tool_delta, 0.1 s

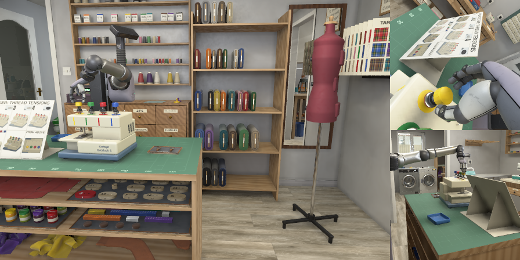R -557 119 1232, 0 100 0, -96 0 27, 38, tips 13 14 104, 20 65 105, 5 65 105, -9 34 56. Base. Camera 388, 0 21 98, 100 0 0

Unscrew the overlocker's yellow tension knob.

R499499510501500500501t500500500i500500500m500500500r500500500 B500500500
